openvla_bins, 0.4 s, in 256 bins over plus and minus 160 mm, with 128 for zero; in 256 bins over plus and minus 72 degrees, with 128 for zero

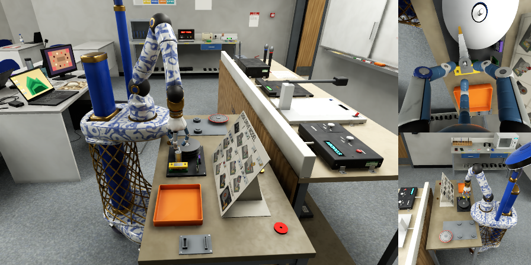R -102 57 1127, 0 88 47, 81 27 -52, 39, tips 0 -28 146, 24 13 146, -24 14 147. Base. Camera 1512, 0 -88 -47

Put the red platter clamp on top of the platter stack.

128 128 128 128 128 128 70 128 128 128 128 128 128 128 128 128 131 98 128
